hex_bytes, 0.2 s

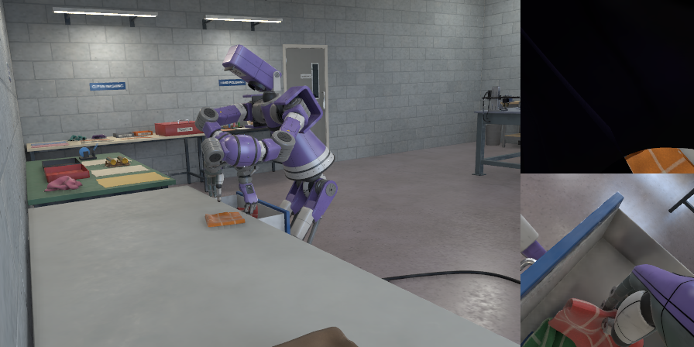R -85 522 1911, -29 86 42, 48 52 -71, 0, tips 13 49 120, 23 56 126, 4 59 126, -13 51 122. L -177 369 1577, 0 100 5, 16 5 -99, 47, tips 15 -16 124, 21 -77 126, 4 -78 125, -12 -78 122. Base. Camera 1257, -1 18 98, 100 5 0

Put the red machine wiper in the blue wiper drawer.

7FE836807800800800FFF800800800800800800800800800800800800800800800800800800831800800800800800800800800800800800800800800800
